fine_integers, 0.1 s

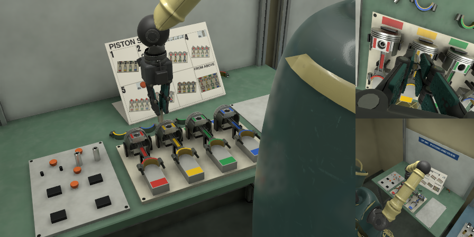R 708 -48 147, 0 0 -100, -21 -98 -1, 13. Base. Camera -108 410 675, 72 -46 -52, -56 -82 -5
70777,-4798,14723,-31197,3252,-62,1321,0,0,0

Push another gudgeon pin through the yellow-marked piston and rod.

70280,-6873,13530,-31258,3212,-9,38,6,1,0
